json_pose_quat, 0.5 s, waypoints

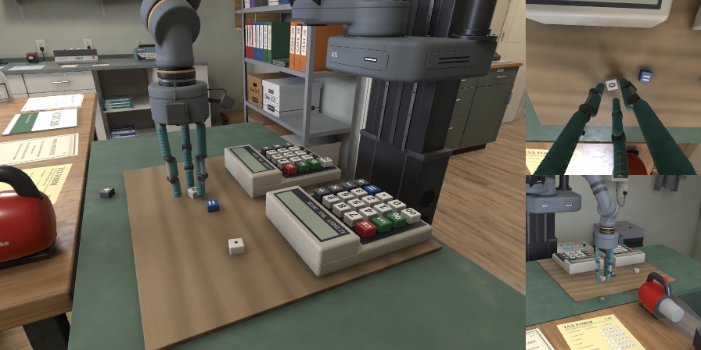R 567 98 35, 0 1 -100, -70 71 0, 37. Camera 663 676 328, -37 -83 -43, -91 41 0
{"arm": {"position": [0.567, 0.098, 0.035], "rotation": [0.002, -0.377, 0.926, 0.003], "gripper": 0.037}}

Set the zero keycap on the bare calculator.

{"arm": {"position": [0.567, 0.098, 0.033], "rotation": [0.002, -0.374, 0.928, 0.003], "gripper": 0.023}}
